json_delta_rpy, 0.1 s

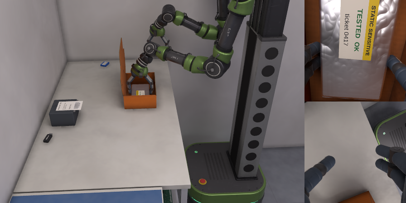R 395 -270 141, -7 -13 -99, -94 35 2, 60, tips 0 -39 145, 12 38 146, -12 38 146. L 508 22 24, 0 14 -99, 100 0 0, 94, tips 0 55 146, 12 -56 147, -12 -56 147. Base. Camera 475 1486 892, -2 -84 -54, -100 3 -2

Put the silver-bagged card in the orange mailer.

{"right": {"grip": 0.48}, "left": {"grip": 0.72, "thumb": {"thumb_x": 0.0, "thumb_y": 6.1, "thumb_z": 0.0}, "index": {"index_x": 0.0, "index_y": -5.0, "index_z": 0.0}, "middle": {"middle_x": 0.0, "middle_y": -5.1, "middle_z": 0.0}}}
